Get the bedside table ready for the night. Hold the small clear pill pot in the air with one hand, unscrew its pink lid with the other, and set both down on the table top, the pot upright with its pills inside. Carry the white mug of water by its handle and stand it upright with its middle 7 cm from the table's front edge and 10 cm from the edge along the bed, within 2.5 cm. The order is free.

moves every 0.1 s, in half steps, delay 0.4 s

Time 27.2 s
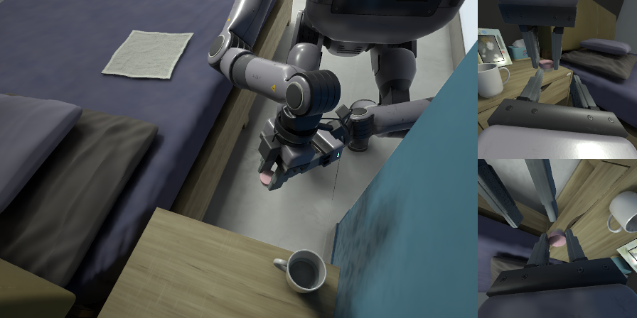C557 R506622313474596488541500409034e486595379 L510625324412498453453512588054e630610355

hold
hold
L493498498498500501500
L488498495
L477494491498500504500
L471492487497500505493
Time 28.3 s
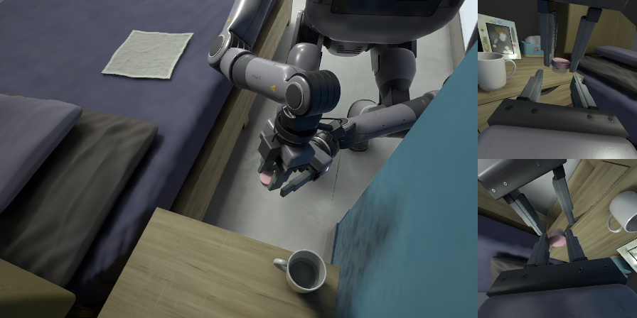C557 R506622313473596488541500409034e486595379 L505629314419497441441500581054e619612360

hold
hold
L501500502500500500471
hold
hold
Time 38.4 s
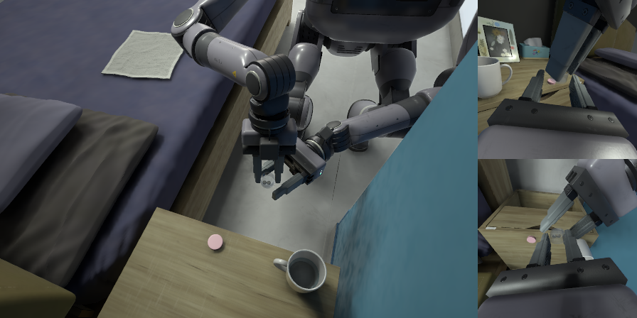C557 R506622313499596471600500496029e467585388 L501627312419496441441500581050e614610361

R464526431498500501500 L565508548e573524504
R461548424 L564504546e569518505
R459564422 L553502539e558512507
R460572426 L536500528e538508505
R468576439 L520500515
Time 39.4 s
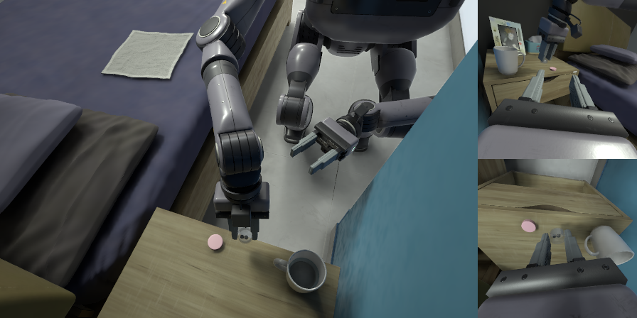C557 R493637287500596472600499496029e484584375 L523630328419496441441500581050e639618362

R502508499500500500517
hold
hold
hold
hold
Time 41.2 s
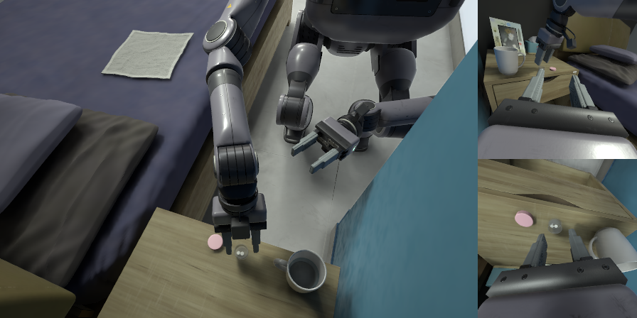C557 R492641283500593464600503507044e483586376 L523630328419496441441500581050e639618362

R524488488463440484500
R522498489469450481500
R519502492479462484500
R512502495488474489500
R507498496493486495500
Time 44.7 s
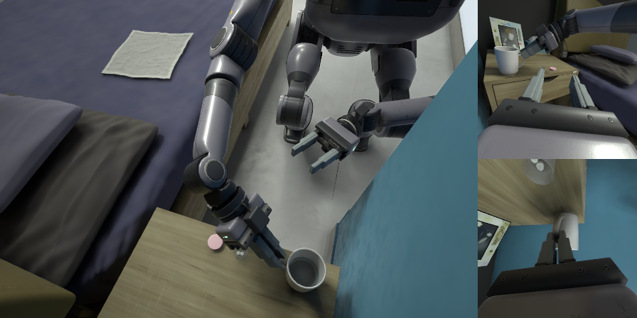C557 R510633275559562448551521583011e489588374 L523630328419496441441500581050e639618362

R505478547513482484500
R504484530507488489500
R501492514503494495500
R501496504
hold
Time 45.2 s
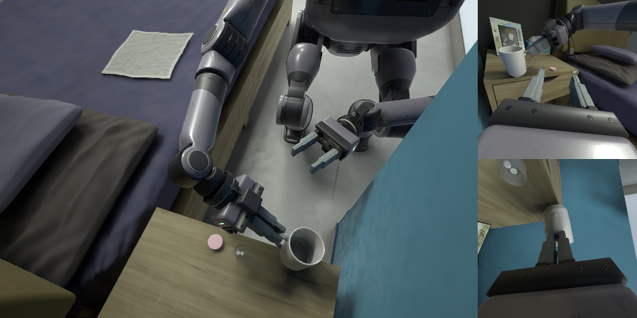C557 R511627287572560466539505592010e484588376 L523630328419496441441500581050e639618362

hold
hold
hold
hold
hold
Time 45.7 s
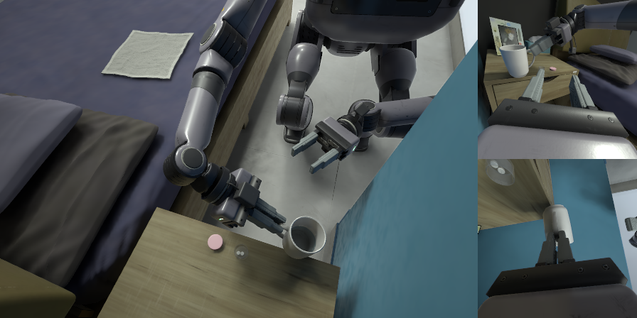C557 R511626290575559471535502594010e483587377 L523630328419496441441500581050e639618362

hold
R491494502499502496500
R481490502499508496500
R464488504498514494500
R451484506496520493500e452516539
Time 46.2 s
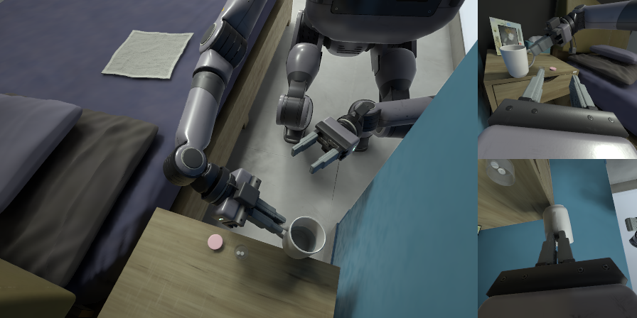C557 R511626290575559471535502594010e483588377 L523630328419496441441500581050e639618362

R432484512497528490500
R422486515498534491500
R416490514496538493500
R415492513496538493500
R416498514495538494500
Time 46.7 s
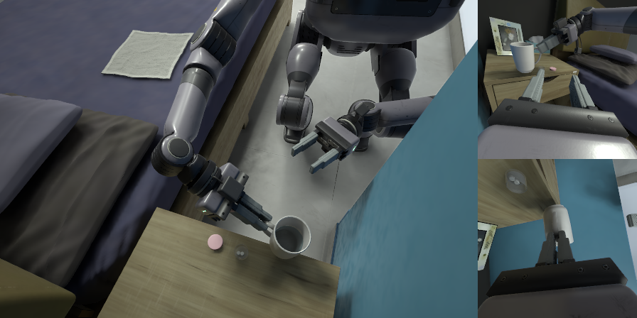C557 R502624290573556461546502589010e477590382 L523630328419496441441500581050e639618362

R418500513495538494500
R418502513496538495500 L500500500
R421504511496538495500e472502551
R424508511495536497500
R428516510495534497500
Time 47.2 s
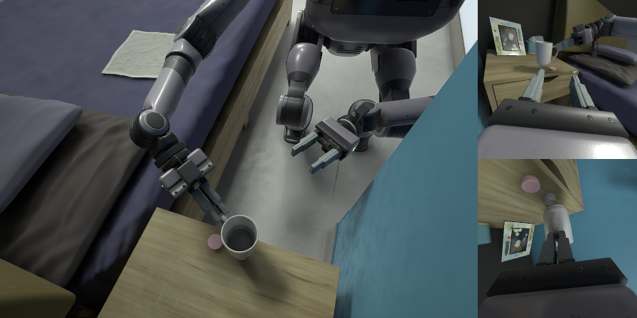C557 R481623294558551437574500568010e463596398 L523630328419496441441500581050e639618362

R432520509493530498500
R441524507493526498500
R453528505496518498500
R464526504496512498500
R478522502497506500500
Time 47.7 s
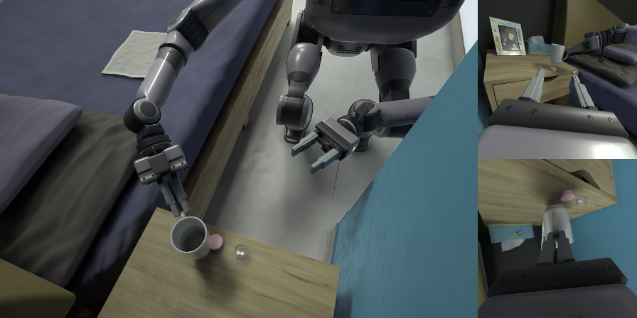C557 R462625296538547421591499542010e457597411 L523630328419496441441500581050e639618362

R487516500499504498500
R494510499
R498506501
hold
R501506502501500502500
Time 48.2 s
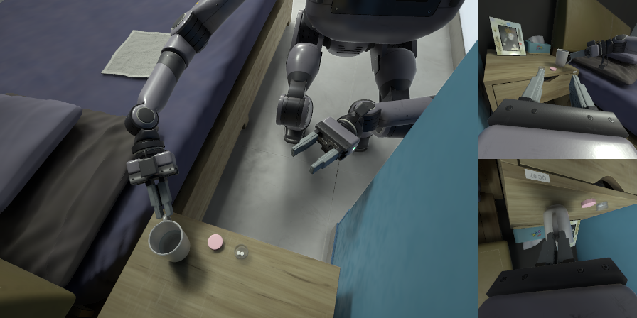C557 R450633297525545414596499528010e458600413 L523630328419496441441500581050e639618362

hold
hold
R500500500499500498500
hold
hold
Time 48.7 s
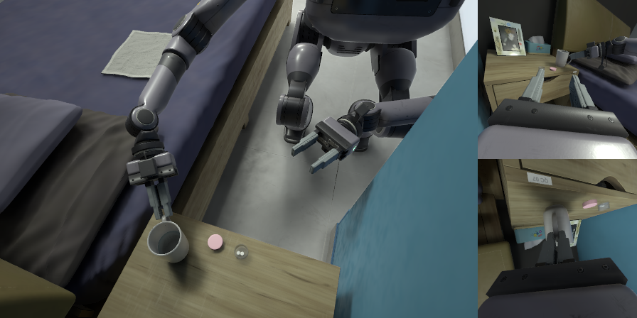C557 R450633297525544414596498527010e458601413 L524630328419496441441500581050e639618362

hold
hold
hold
hold
hold
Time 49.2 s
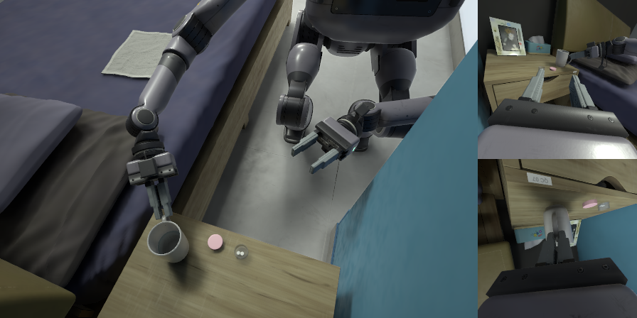C557 R450633297525543413596498527010e458601413 L524630328419496441441500581050e639618362

R500500500499500498524
R500500500500500500500
hold
hold
hold
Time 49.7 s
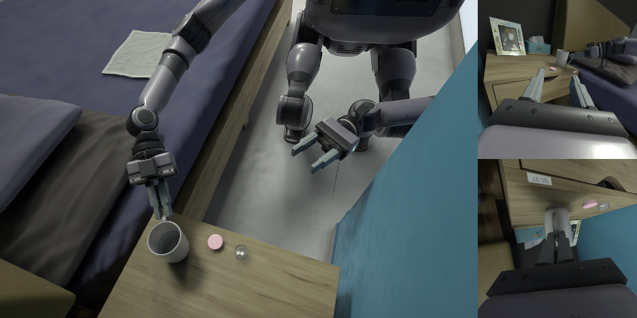C557 R450633297525543413596498527010e458601413 L524630328419496441441500581050e639618362

hold
hold
R498500504
R497496513501500502507
R493484529
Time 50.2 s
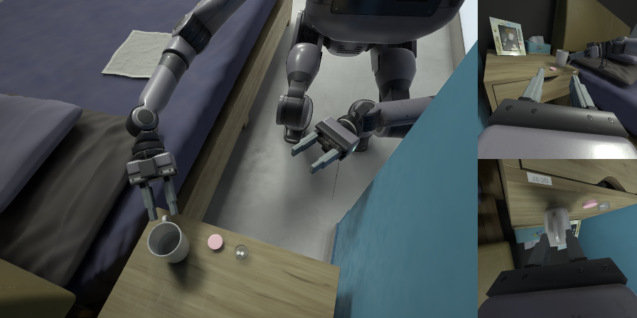C557 R450633297525543413596498527034e458601413 L524630328419496441441500581050e639618362

R490470544501500502514
R484456557
R484446560502500499506
R486450553
R492464538
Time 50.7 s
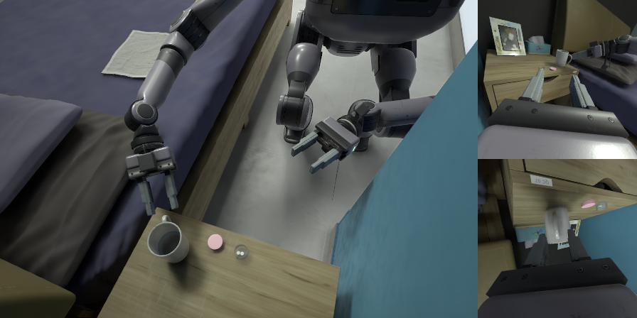C557 R449631301525544414596499527053e457601416 L523630328419496441441500581050e639618362

R495480519
R498492507
hold
hold
hold
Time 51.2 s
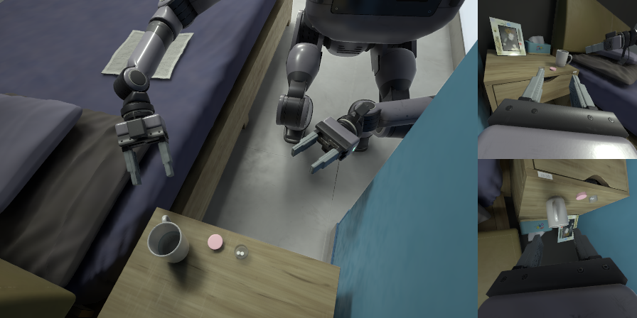C557 R445620313524545414596498526060e449593431 L524630328419496441441500581050e639618362

hold
hold
hold
hold
hold
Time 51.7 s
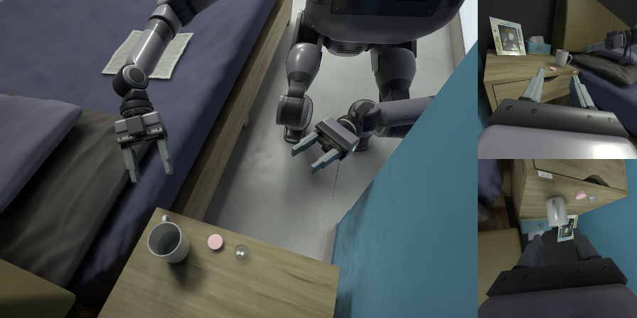C557 R445619314525545414596498527060e449592432 L523630328419496441441500581050e639618362

hold
hold
hold
hold
hold
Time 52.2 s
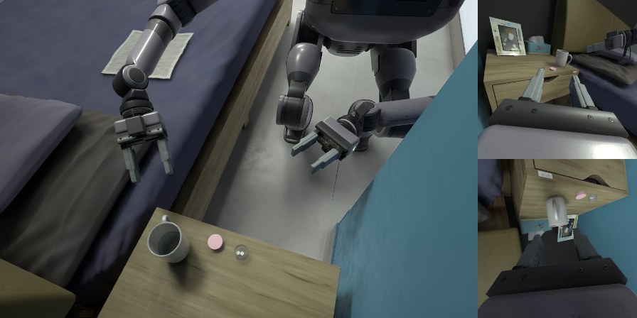C557 R445619314525545414596498527060e449592432 L523630328419496441441500581050e639618362

hold
hold
hold
hold
hold
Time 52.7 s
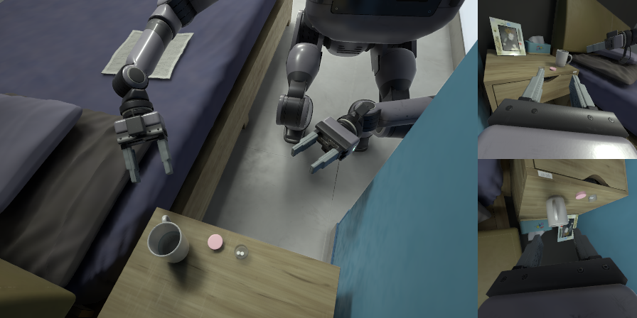C557 R445619314525545414596498527060e449592432 L523630328419496441441500581050e639618362

done
